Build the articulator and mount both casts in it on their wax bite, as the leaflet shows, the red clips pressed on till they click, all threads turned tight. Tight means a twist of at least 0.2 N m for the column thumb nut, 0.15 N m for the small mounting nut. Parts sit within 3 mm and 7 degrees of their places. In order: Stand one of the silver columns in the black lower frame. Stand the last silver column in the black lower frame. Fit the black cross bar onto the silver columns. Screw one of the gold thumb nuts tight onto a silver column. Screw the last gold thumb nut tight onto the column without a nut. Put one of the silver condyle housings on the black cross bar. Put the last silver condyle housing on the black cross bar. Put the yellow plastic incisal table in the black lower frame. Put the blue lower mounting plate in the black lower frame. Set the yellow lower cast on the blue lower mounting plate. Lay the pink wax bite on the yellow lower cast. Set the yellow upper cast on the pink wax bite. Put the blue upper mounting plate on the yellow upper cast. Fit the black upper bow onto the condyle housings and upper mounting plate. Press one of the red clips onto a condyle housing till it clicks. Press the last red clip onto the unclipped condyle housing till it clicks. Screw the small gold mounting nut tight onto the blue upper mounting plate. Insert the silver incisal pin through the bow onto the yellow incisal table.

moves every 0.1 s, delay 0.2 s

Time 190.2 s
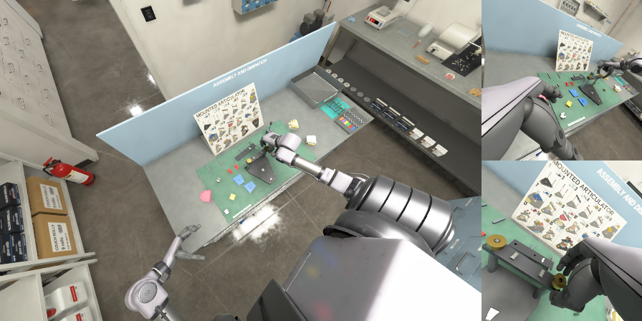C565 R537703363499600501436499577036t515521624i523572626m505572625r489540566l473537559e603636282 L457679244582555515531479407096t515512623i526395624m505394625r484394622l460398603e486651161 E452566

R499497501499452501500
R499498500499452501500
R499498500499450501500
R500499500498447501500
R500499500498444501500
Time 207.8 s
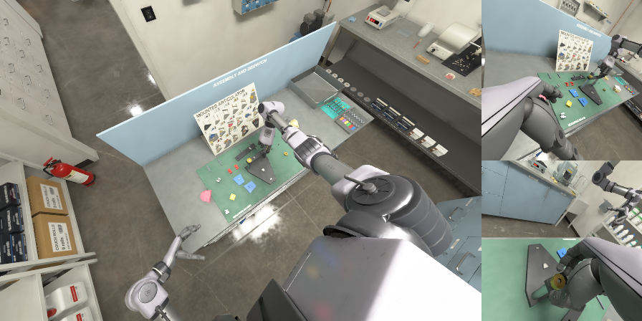C565 R538703363498600497471496404036t515521624i523572625m505572625r489540566l473537560e562630317 L457679244582555515531479407096t515512623i526395624m505394625r484394622l460398603e486651161 E452566

hold
Rt500501500
Rt500504500i500497500m500497500
Rt500508500i499493500m500493500
Rt500510500i499490500m500490500
Rt500502500i500499500m500499500
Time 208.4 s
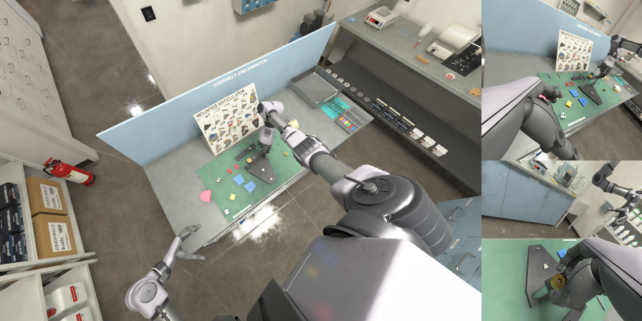C565 R538703363499600496472496404033t515523624i523571625m505571625r489540566l473537560e561629318 L457679244582555515531479407096t515512623i526395624m505394625r484394622l460398603e486651161 E452566

Rt501507498i500498499m500498499r500500498l500500498
Rt501513496i500496498m500497498r500500497
Rt501516495i499493498m500494498l500500497
R500500499m500495499r500500497
Ri499493499m500495499r500500497l500500498
Rt502514496l500500498
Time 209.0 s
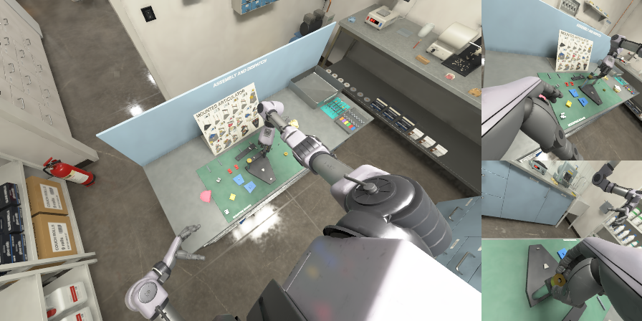C565 R538703363499600496472496404020t515530624i522565624m505564624r489540564l473537557e561629318 L457679244582555515531479407096t515512623i526395624m505394625r484394622l460398603e486651161 E452566

Rr500500497l500500498
Rt502515496l500500498
R500500499500507500500r500501497l500501498
R500500499500516500500
R499501498501532500500
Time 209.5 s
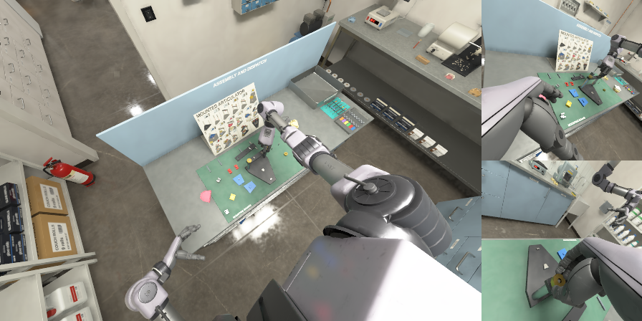C565 R538703363499600496471496404019t515530624i522565625m505563624r489540559l473537554e561629317 L457679244582555515531479407096t515512623i526395624m505394625r484394622l460398603e486651161 E452566

R499500497501547500500t503515495r500501498l500501498
R499499496500555501500
R498500497500556502500
R498500497500558501500r500502499l500501499
R497499498500558501500
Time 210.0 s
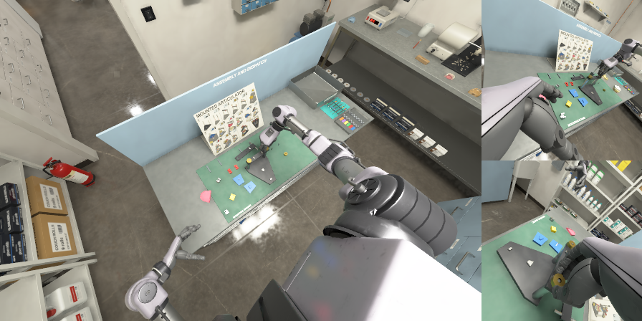C565 R537703363498600499416498446019t514530624i522564625m505563624r488542556l473539551e584630311 L457679244582555515531479407096t515512623i526395624m505394625r484394622l460398603e486651161 E452566

R496498498500554502500
R496498499501550502500
R496498500502547502500
R497499500502546502500
R498500501502546502500
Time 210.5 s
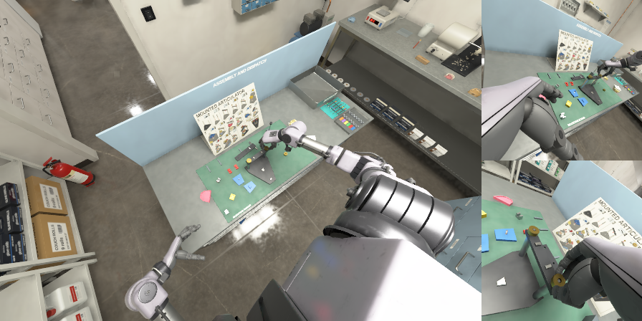C565 R537702363498600500407499537019t514530624i522564625m505563624r488543555l472540551e607626297 L457679244582555515531479407096t515512623i526395624m505394625r484394622l460398603e486651161 E452566

R499501501501550501500
R499500500501554500500t504515496i499493498
R498500500501556499500
R498500500502557499500
R498500500501558499500
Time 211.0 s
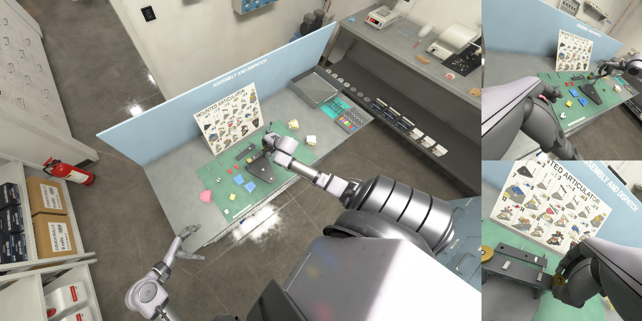C565 R537703363498600502461497592019t514531623i522565625m505564624r488543555l472540551e600639278 L457679244582555515531479407096t515512623i526395624m505394625r484394622l460398603e486651161 E452566

R498500500501559499500
R499500501500558499500
R499500501500555499500
R500500501500545499500
R501501501500533498500
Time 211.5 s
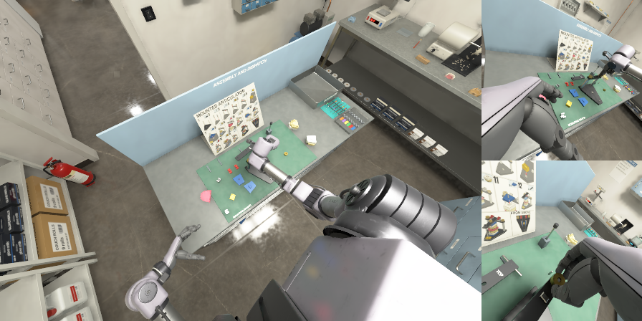C565 R537703363501600503558497581019t515531624i522565625m505563624r488543555l472540551e571650275 L457679244582555515531479407096t515512623i526395624m505394625r484394622l460398603e486651161 E452566

R501501501500518498500
hold
hold
hold
Rt502512497i499493498
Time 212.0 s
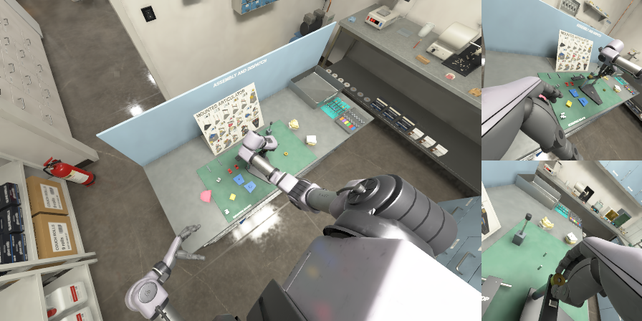C565 R537703363504600502590496543019t515531624i522565625m505563624r488543555l472540551e557649283 L457679244582555515531479407096t515512623i526395624m505394625r484394622l460398603e486651161 E452566

Rt501505499i500497499m500499499
Rt500499500i500501500m500501500
hold
Ri500501500m500501500
Rt500500499i500501500m500502500
Rt500499500i500503500m500503500
Rt500494500i501506500m500506501r500499502l500499502
Rt500493500r500499505l500499504
Rt500494500m500504501r500499505l501498506
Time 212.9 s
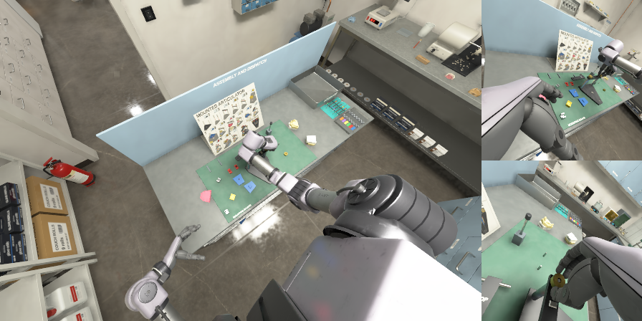C565 R537703363504600502590496543025t515527624i522568625m505566624r488543555l472540551e557649283 L457679244582555515531479407096t515512623i526395624m505394625r484394622l460398603e486651161 E452566

Rt500498500m500502500r500499505l500498505
Rm500502500r500499505l500499504
Rr500499504l500500503
R500500500500493501500r500499504
R500500499500484501500r500499502
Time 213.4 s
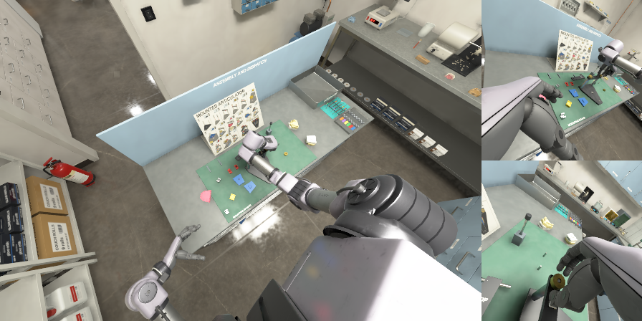C565 R537703363504600502590496543036t515521624i523572625m505572625r489541563l473537558e557649283 L457679244582555515531479407096t515512623i526395624m505394625r484394622l460398603e486651161 E452566

R501500498500468500500
R500499498500453500500
R500499498500445500500
R500499498500443500500
R500499499500443501500
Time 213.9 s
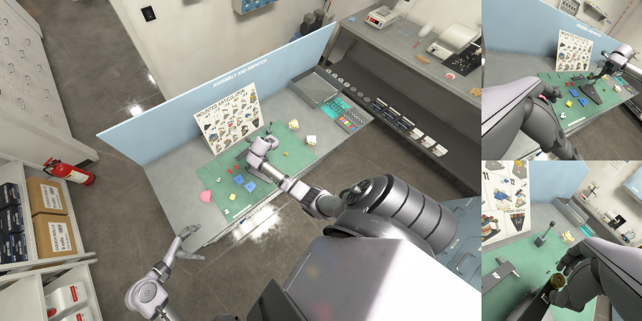C565 R537703363503600503556496583036t515521624i523572625m505572625r489540566l473538559e568650276 L457679244582555515531479407096t515512623i526395624m505394625r484394622l460398603e486651161 E452566

R501499500500442501500
R502499501500442501500
R502499502500443502500
R500498502499446502500
R500497501499452501500
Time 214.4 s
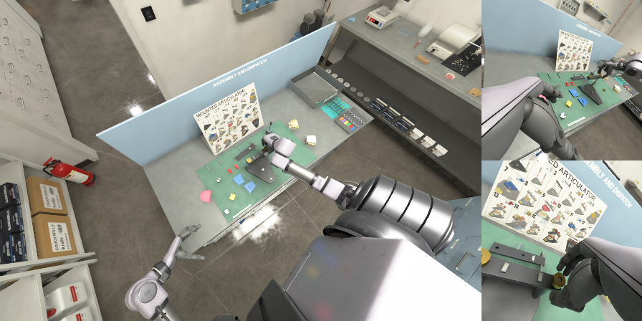C565 R537703363501600503468497595036t515521624i523572625m505572625r489540566l473538559e597641276 L457679244582555515531479407096t515512623i526395624m505394625r484394622l460398603e486651161 E452566

R498498500499454501500
R499498500499456501500
R498497501499457501500
R499498501499453501500
R500500500499447501500
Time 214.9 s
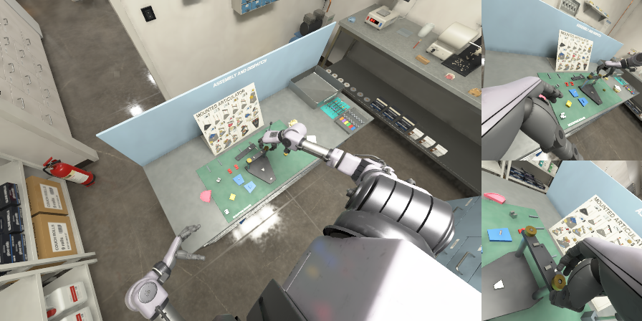C565 R537703363498600502407497536036t515521624i523572625m505572625r489540566l473538559e608627295 L457679244582555515531479407096t515512623i526395624m505394625r484394622l460398603e486651161 E452566

R500500500499442501500
R499499499498442500500
R499499499498443499500
R499499500499441499500
R499499501498449499500
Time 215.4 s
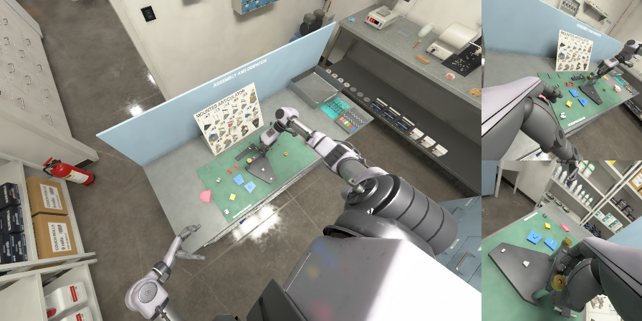C565 R537703363497600499421497439036t515521624i523572625m505572625r489540566l473538559e588629310 L457679244582555515531479407096t515512623i526395624m505394625r484394622l460398603e486651161 E452566

R500500501498465498500
R501501501499480498500
R500501500499491499500
hold
hold
